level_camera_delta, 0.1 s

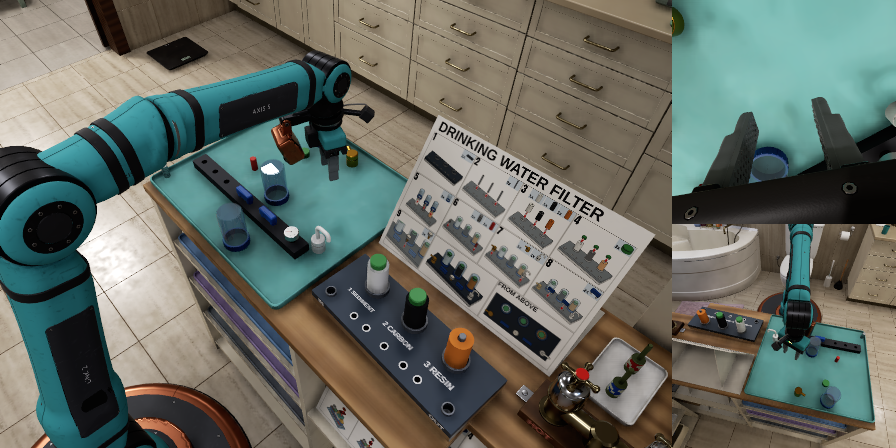R -36 738 840, 1 100 -1, 33 -1 -95, 46. Camera 844, -2 74 67, 100 3 0

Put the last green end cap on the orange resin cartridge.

R469517572501493500500
